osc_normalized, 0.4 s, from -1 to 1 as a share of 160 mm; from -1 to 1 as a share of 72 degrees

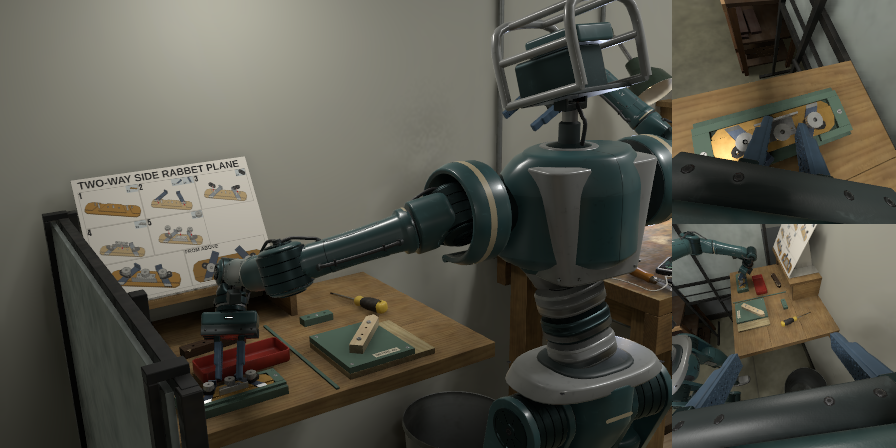R 466 -248 455, 14 80 -58, 99 -7 14, 110. L 301 593 55, -56 27 -78, 42 91 1, 30. Base. Camera -957 913 714, 88 -40 -27, -42 -90 -5

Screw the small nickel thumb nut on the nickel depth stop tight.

[0.000, 0.000, 0.000, 0.000, 0.000, 0.000, -1.00, -0.002, -0.004, 0.112, -0.104, -0.363, 0.167, 0.46, 0.000, 0.000, 0.000]
